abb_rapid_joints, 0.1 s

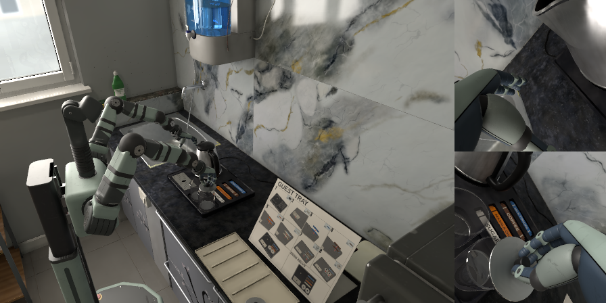R joints 152 -8 20 102 0 -12 -5, 538 -11 978, 0 -1 -100, 90 44 0, 11, tips 13 27 104, 18 50 105, 3 51 105, -10 46 103. L joints 149 39 8 96 30 -6 -27, 561 408 941, 0 0 -100, -96 -28 0, 81, tips 12 19 99, 17 -97 101, 3 -98 100, -11 -99 97. Torso joints 648. Base. Camera 162 -1299 1928, 30 81 -50, 93 -36 -3
T_ROB_R: MoveAbsJ [152.2,-8.1,20.3,101.7,-0.2,-12.3,-5.0], vmax, fine, tool0;
T_ROB_R: g_MoveTo 11.0;
T_ROB_R: Set_thumb [13.4,27.3,103.9];
T_ROB_R: Set_index [18.0,50.5,104.9];
T_ROB_R: Set_middle [3.1,51.2,105.1];
T_ROB_R: Set_ring [-10.4,45.9,102.5];
T_ROB_L: MoveAbsJ [149.3,38.9,7.9,96.2,30.2,-5.8,-26.7], vmax, fine, tool0;
T_ROB_L: g_MoveTo 80.6;
T_ROB_L: Set_thumb [12.5,19.2,98.8];
T_ROB_L: Set_index [17.3,-96.6,100.8];
T_ROB_L: Set_middle [3.0,-98.2,100.4];
T_ROB_L: Set_ring [-10.7,-98.6,97.2];
Set_torso [647.8];
Set_base [0.0,0.0,0.0];

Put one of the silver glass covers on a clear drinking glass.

T_ROB_R: MoveAbsJ [151.3,-10.4,25.7,97.5,0.0,-15.1,-6.2], vmax, fine, tool0;
T_ROB_R: g_MoveTo 0.0;
T_ROB_R: Set_thumb [13.8,33.3,102.2];
T_ROB_R: Set_index [17.6,46.8,103.8];
T_ROB_R: Set_middle [3.5,48.9,104.7];
T_ROB_L: MoveAbsJ [149.5,38.8,7.9,96.2,30.3,-6.0,-26.7], vmax, fine, tool0;
T_ROB_L: g_MoveTo 80.1;
T_ROB_L: Set_thumb [12.5,19.4,98.8];
T_ROB_L: Set_index [17.5,-99.6,98.2];
T_ROB_L: Set_middle [3.0,-98.2,100.3];
T_ROB_L: Set_ring [-10.6,-98.7,97.2];
Set_torso [646.5];
Set_base [-0.1,0.0,0.0];
